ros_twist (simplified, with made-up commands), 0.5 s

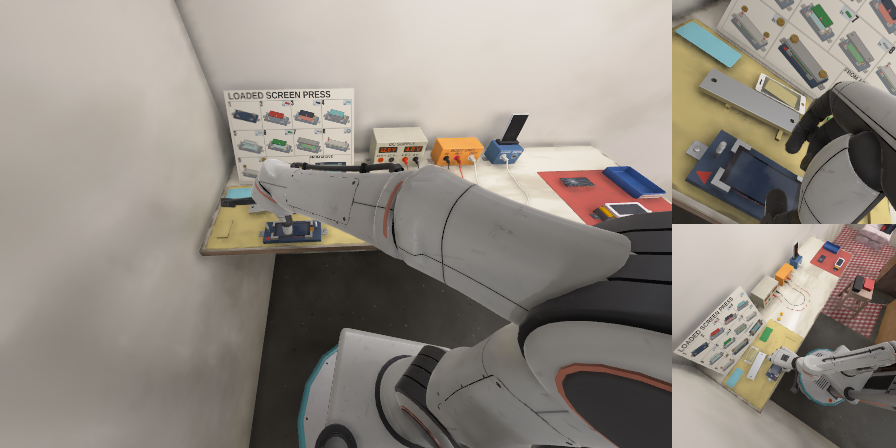R 419 389 63, 0 5 -100, 97 24 1, 29, tips 23 31 157, 23 102 158, 9 62 105, -14 57 92, -30 55 83. Base. Camera 15 172 588, 62 12 -78, 18 -98 0

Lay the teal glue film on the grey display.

twist: {linear: {x: 0.004, y: 0.007, z: 0.018}, angular: {x: 0.00, y: 0.00, z: 0.00}}
gripper: {position: 0.037}
thumb: {thumb_x: -0.008, thumb_y: -0.012, thumb_z: 0.026}
index: {index_x: -0.004, index_y: 0.016, index_z: 0.030}
middle: {middle_x: 0.000, middle_y: 0.000, middle_z: 0.003}
ring: {ring_x: 0.001, ring_y: -0.001, ring_z: 0.003}
little: {little_x: 0.000, little_y: 0.000, little_z: 0.000}
cmd_vel: {linear: {x: 0.000, y: 0.000}, angular: {z: 0.000}}
